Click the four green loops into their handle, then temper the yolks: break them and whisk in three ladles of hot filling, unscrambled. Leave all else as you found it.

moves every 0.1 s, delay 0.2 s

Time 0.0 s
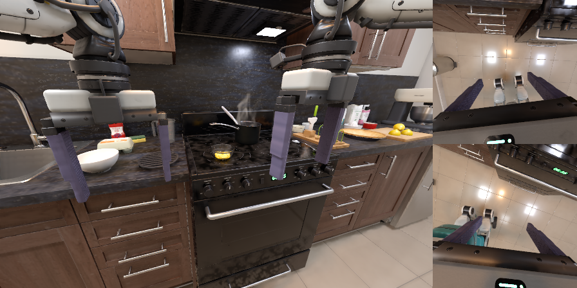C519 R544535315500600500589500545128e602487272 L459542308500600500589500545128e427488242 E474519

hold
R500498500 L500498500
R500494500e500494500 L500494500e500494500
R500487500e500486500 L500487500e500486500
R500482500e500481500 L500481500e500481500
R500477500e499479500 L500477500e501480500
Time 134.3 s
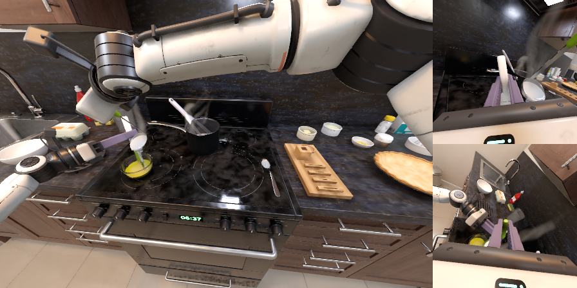C534 R423533344430542558531445577014e543496291 L419571370564501577570459442019e380578244 E494535

R499502494505497498500 L517505517496500495500e507500515
R499502492506497498500 L485507481494499494500
R496501488506497497500 L472498469503500503500
R497502490506498497500 L482488481512501514500
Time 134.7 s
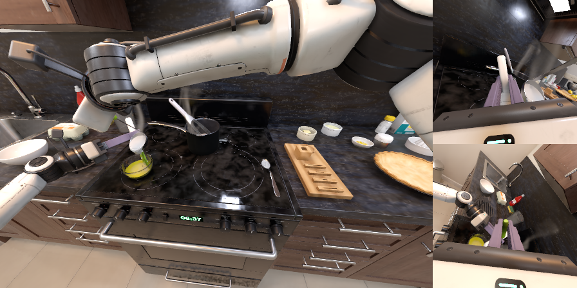C535 R421535340429539558525436573014e542496290 L421573371564501577564444448019e379578242 E494535

R500503494505498498500 L504490507513501515500
R500503493505497498500 L522496527509500510500
R499503493506497498500e500498498 L525502529498499497500
R499504492506497498500e499498498 L516506517488499486500
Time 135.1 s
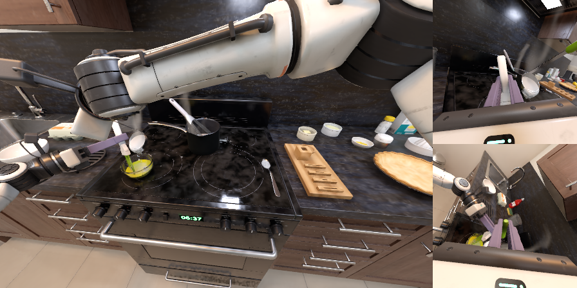C534 R420536336428536559520430568014e542495290 L418570369565500576571463440019e381578245 E494535

R498504491506497498500 L497509493486500484500
R499503491506497498500 L480508474491500490500
R499503491505497498500 L476499471502500503500e484494472
R500503492505498498500 L485489484512501513500e491494486
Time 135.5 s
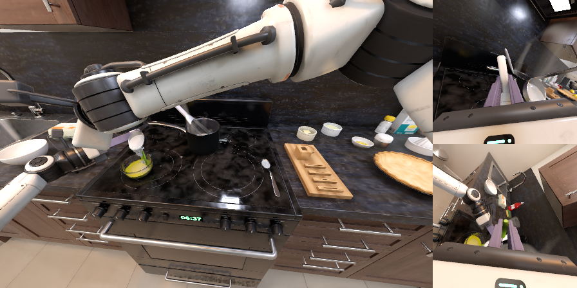C534 R420537332426533559515423562014e542495290 L421573371564501577564444448019e380578242 E494535

R501505493506498498500 L511490515510501511500
R500505493506497499500 L530497537503500503500
R501505494506497499500 L511505512493499492500
R501504493506497498500 L482510476489499488500
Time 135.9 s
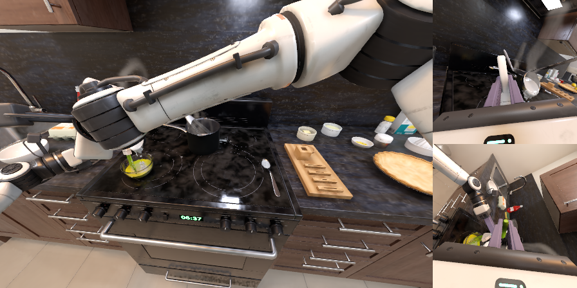C534 R420539329425530559510417556014e542496291 L420571371565500576569458441019e382578247 E494535

R499504490506497498500 L483500480503500503500
R500505491507497498500 L504491506515501517500
R503509491509496498500 L517499520502500503500
R504512487512494498500 L514508514486500484500e505498512
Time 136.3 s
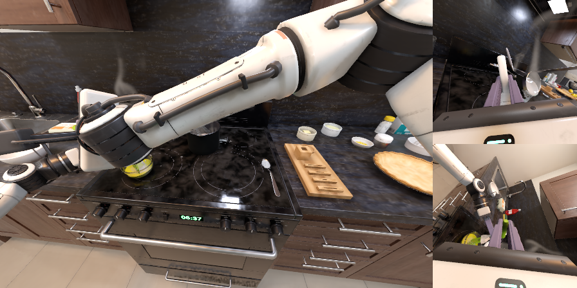C534 R420541326423527558506413549014e543497292 L417572368564500577568452444019e380578241 E494535

R503514483514493498500 L491502488493500492500e492496489
R504516483515493498500 L474491472507500509500e484494473
R506517483516493498500e500512507 L498492499509500510500e499498501
R508518485515493498500e501512507 L527498532503500502500
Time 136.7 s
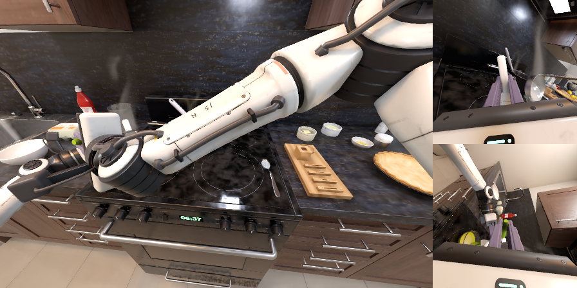C534 R422547319418518555500405531014e543502295 L418572368564501577567451445019e378577240 E494535

R509520489515492499500e502515508 L513506513493500492500
R509519489516492500500 L483510476489500487500
R507517487515493500500 L483502479500500499500
R507516491513494500500 L502493504511500513500
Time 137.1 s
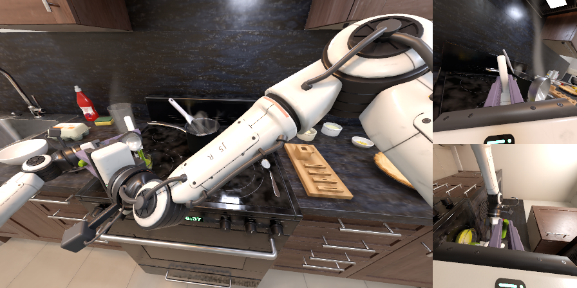C534 R424554313413509549496401510014e543507296 L422572372564501577567451444019e381577245 E494535

R506511498507497500500 L508493513509500512500
R502504499502499500500
R499500498 L499498499501500501500
hold
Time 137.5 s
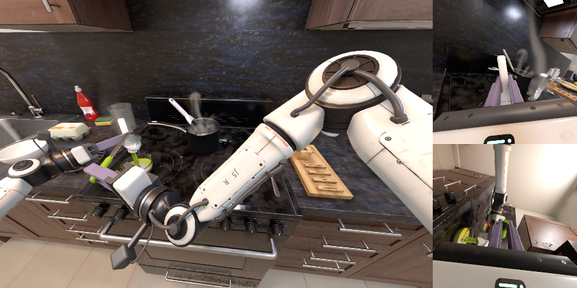C534 R428561310409500542496400492014e544514300 L419571370564501577571460442019e380578243 E494535

R501499501501500500500
L501500500
hold
L501500500
